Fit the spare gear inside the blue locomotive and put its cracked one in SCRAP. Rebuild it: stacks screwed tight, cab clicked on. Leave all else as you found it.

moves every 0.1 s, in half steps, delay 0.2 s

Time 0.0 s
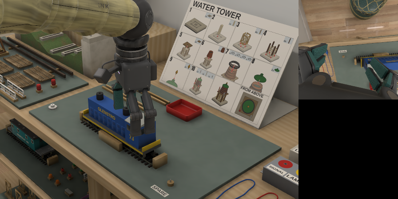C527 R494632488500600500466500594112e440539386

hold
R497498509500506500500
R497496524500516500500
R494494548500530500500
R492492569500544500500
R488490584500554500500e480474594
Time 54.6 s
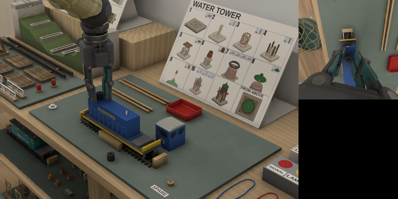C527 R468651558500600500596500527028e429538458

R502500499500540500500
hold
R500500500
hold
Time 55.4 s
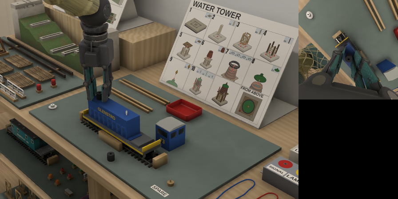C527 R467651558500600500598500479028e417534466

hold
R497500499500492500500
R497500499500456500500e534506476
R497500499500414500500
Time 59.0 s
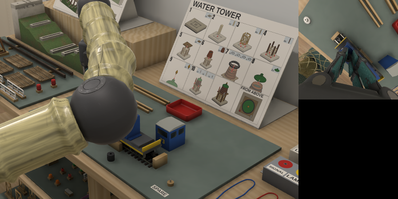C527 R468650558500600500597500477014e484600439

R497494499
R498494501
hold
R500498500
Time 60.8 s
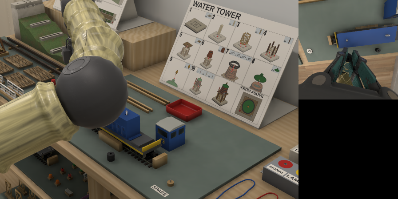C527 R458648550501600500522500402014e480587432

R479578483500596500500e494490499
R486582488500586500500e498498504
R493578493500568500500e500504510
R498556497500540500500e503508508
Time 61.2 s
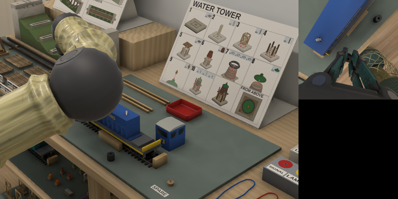C527 R453662546501600499451500413014e478583430

R500530500
R498512501
R498506501500500500500
hold
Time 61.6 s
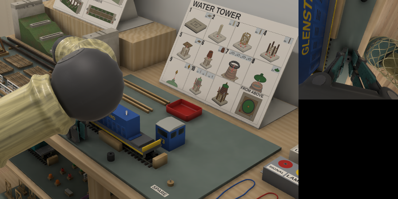C527 R452674545500600499426500433014e479584432

hold
R500500500
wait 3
R498500501500500500540
R498500501500500500540
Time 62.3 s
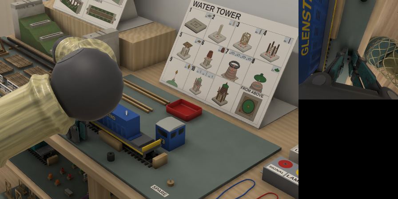C527 R452674545500600499426500433014e479584432

R500500500500500500539
hold
R500498500
R498484501
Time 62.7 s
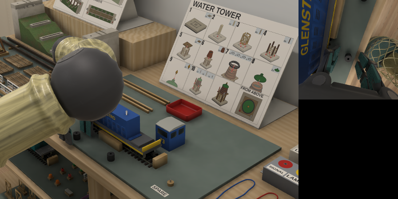C527 R452674545500600499425500433056e479584432

R498464501
R498436501e489474488
R498414501500502500500e484466484
R500414500500518500500e480458485
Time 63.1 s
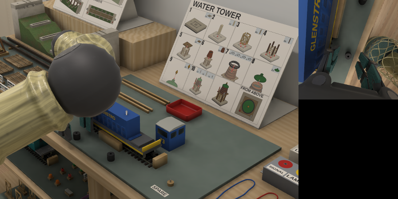C527 R452669545500600499425500433056e478582431

R503430501500540500500e476454490
R508454502500570500500e472452495
R517474503500594500500e468450500
R524484503500604500500e465450502
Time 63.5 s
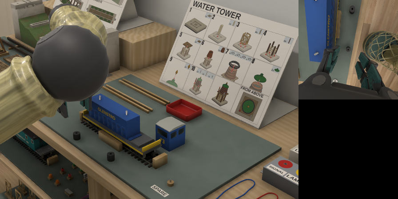C527 R452652545500600500413500451056e474573428

R531486503500606500500e465452505
R537488504499606498500e466456507
R539488504501606497500e465456510
R542490505502606499500e462458512
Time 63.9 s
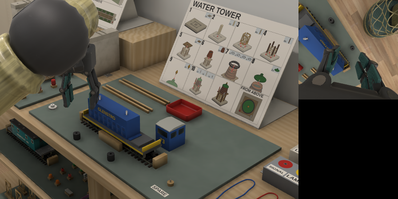C527 R458648545500600499403500526056e466563429

R544492504500606500500e463460516
R544494504500606500500e462462522
R541496506501602497500e462464522
R529498504501582497500
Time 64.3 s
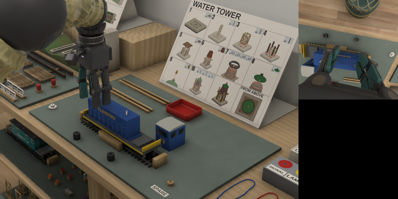C527 R467647546499600500451500587056e459554431

R521500502500560500500
R513500501500536500500
R506500501500516500500
R502498499500506500500
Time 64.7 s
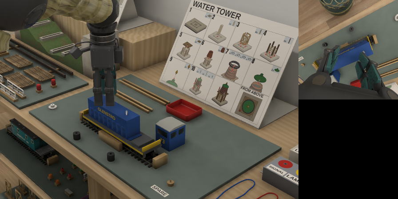C527 R473647547500600500505500600056e452548436

hold
hold
R498500501
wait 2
R500498500500506500500
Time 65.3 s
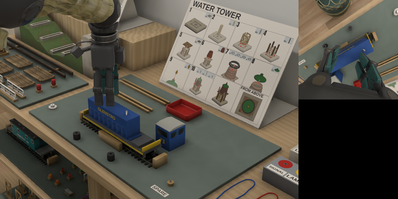C527 R474646547500600500510500600056e450547437

R500496500500512500500
R501494502501522497500e491492504
R504494502499532498500
R507498500500536500500
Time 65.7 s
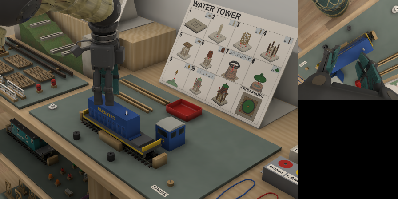C527 R474646547500600500516500599056e449546437

R508500502500538500500
R508502502500538500500
R508504502500538500500
R507508500500538500500e486492512
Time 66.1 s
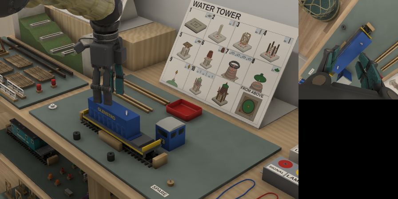C527 R475646547500600500542500591056e446543439

R507508500502538499500e488494511
R506508501502534499500
R503508501500528500500
R500506500500518500500
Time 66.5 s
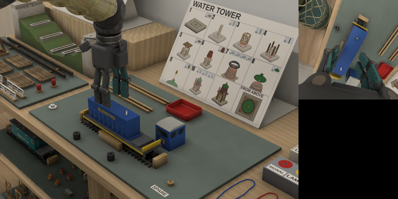C527 R477647548500600500566500575056e442542442

R502504499500508500500
hold
hold
R498500501
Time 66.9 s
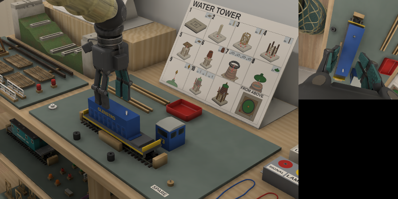C527 R478648547500600500574500567056e440540444

hold
R500504500
R500520500
R499538498500502500500
R499544498e512512511
R500538500e513512508
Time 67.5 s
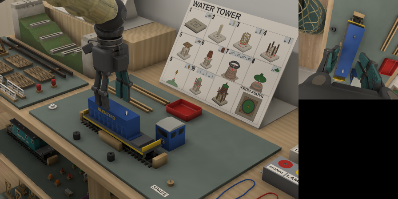C527 R478650548500600500574500567056e440541445

R500522500e506508505
Re501502502
hold
hold
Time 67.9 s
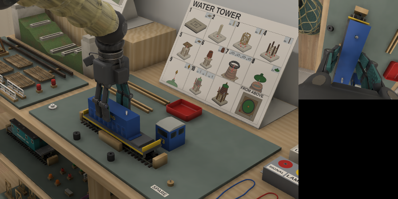C527 R478658547500600500575500566056e442543447

R500500500500500500482
hold
hold
hold
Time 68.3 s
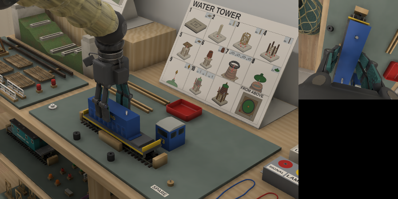C527 R477658547500600500575500566052e442543447

R500496500
R500480500500500500493
R500458500500500500504
R500430500e484480480
R500412500e481478477
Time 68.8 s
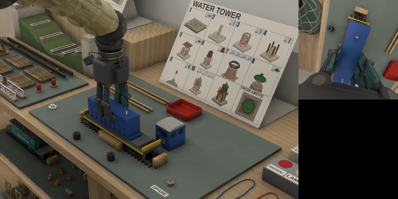C527 R478657547500600500575500566043e442543447

R502416503e485482481
R507434507e490490492
R521472520e505508514
R534510532e517526532
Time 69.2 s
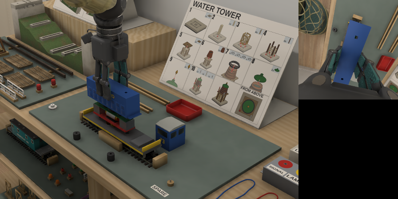C527 R478640548500600500575500566043e438538442

R545548540e530540547
R546572541e537548553
R541586537e537552550
R535592529e534552545
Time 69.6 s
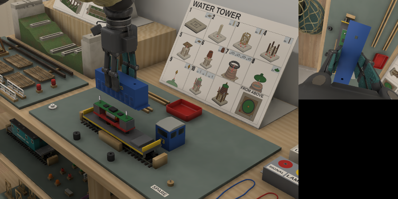C527 R484640553499600500575501566043e442543448

R524588520e527544535
R512578511e523534526
R505554504e513522515
R500530500e506512508
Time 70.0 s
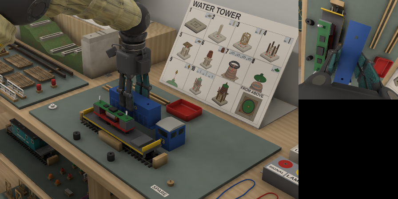C527 R492659560499600500575501566043e449554458

R499512498e502504503
Re501500502
hold
hold
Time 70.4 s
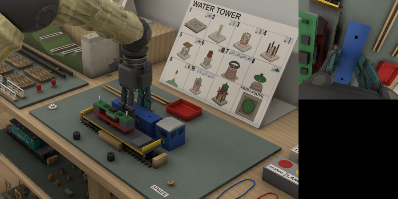C527 R492667561500600500575500566043e451557460

R500502500500500500512
hold
hold
R498498501
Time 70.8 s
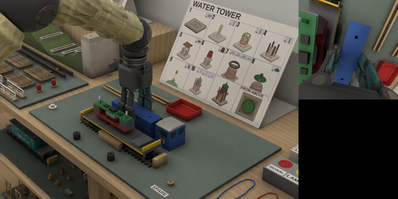C527 R493668561500600500575500566054e451557460

R498490501
R500474500
R499452498
R495432496e486474480
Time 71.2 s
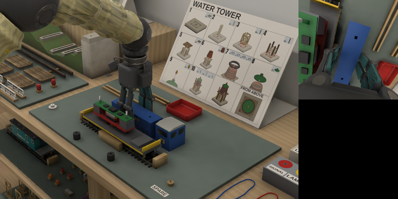C527 R492666561500600500575500566056e451557460

R483428485e481466469
R464436469e473456458
R449456455e469452451
R440476449e470452450
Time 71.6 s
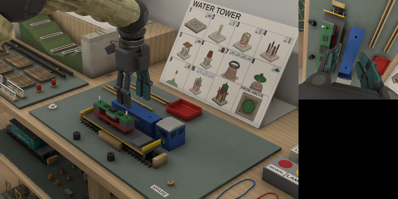C527 R490653558500600500575500566056e447551456

R448496456e477464460
R467508470e488482476
R483512485
hold
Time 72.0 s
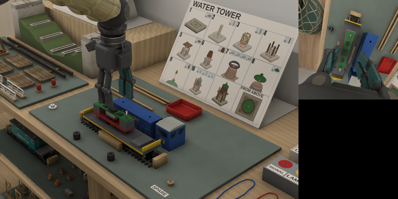C527 R479648549501600501575499566056e441541446

hold
R500500500
hold
R500508500500500500485
R500522500
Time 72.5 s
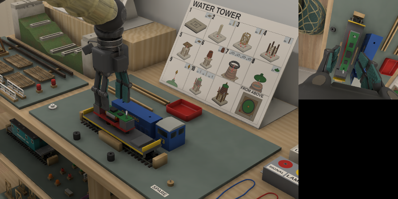C527 R477650547500600500575500566056e440541445

R500540500
R502554499500498500500e519520513
R502552499
R500538500
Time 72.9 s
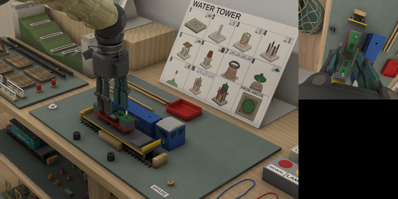C527 R477655547500600500575500566040e441542446

R497520499
R497508499
hold
hold
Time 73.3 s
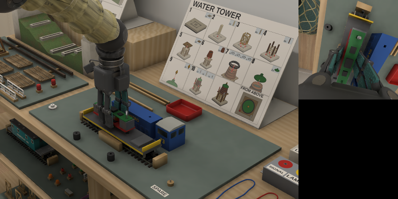C527 R478663547500600500574500567041e444545449

hold
hold
R500498500500500500460
hold
hold
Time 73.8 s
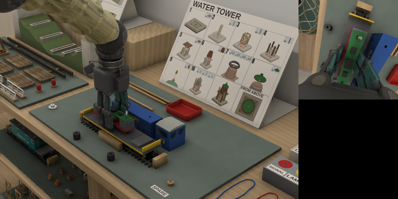C527 R478663547500600500574500567040e444545449

hold
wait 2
R500484500
R500468500
R498446501e492488481
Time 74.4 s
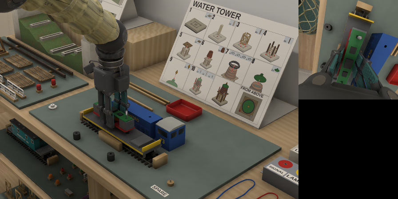C527 R478663547500600500574500567033e444545449

R498434501
R501436502
R501446504
R504464517
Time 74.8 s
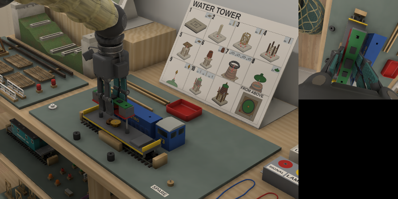C527 R478652547500600500574500567033e442542445

R510480532
R515494553e514524541
R517504566
R520512571
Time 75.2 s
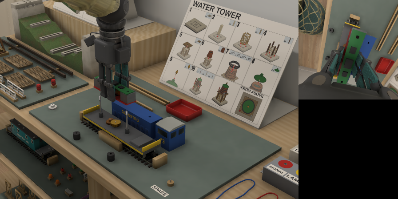C527 R479645552500600500574500567033e440541447

R519516572
R519520570
R519524570e513548561
R518530568
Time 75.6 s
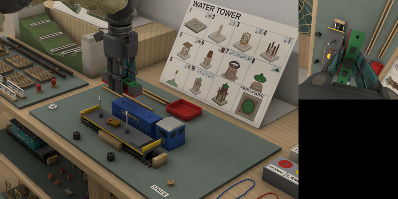C527 R483648568499600500574501567033e442549460

R518534565
R516538562
R517542559
R517552552
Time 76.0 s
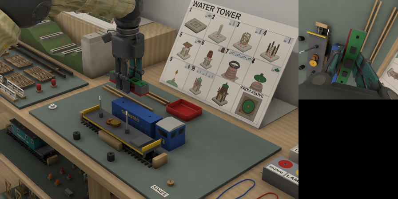C527 R487655582499600500574501567033e445560474

R512558542e512556542
R507556527e512544528
R504550512e511532519
R501536504
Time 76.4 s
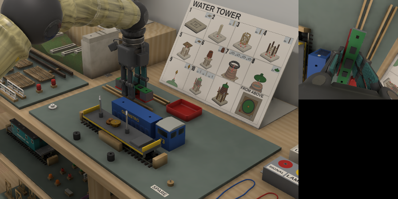C527 R490667593499600500574501567033e447572485

R500522500
R499508498
hold
hold
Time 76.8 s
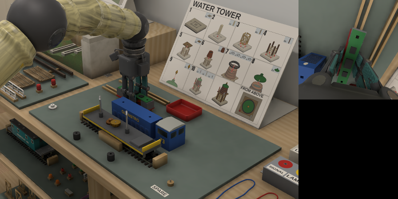C527 R490674594500600500574500567033e448577488

hold
R500498500
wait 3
R500500500500500500510
R500500500500500500508
hold
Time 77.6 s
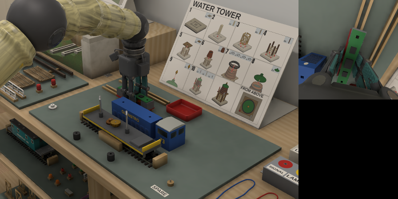C527 R490674594500600500574500567033e448577488

hold
R500492500
R500476500
R499456498
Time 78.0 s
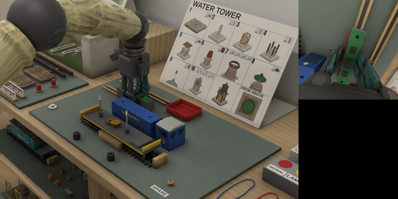C527 R491674594500600500574500567041e448577488

R499438498
R498432490
R491438470e495456465
R486448444e500444444
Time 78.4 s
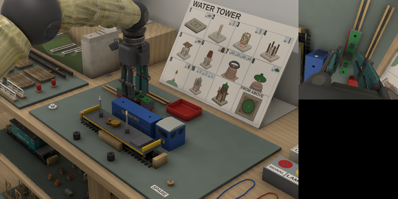C527 R491664593500600500574500567041e446573487

R481454420e497432426
R478462406e494426414
R475468401e492430411
R475474398e490436409
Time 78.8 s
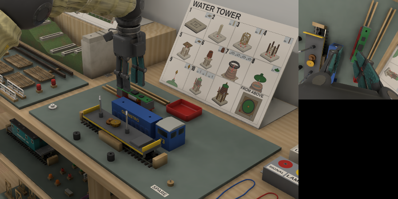C527 R487653580500600500574500567041e445561475

R474482396e490444409
R475492398e489452415
R478504408e493464427
R484520431
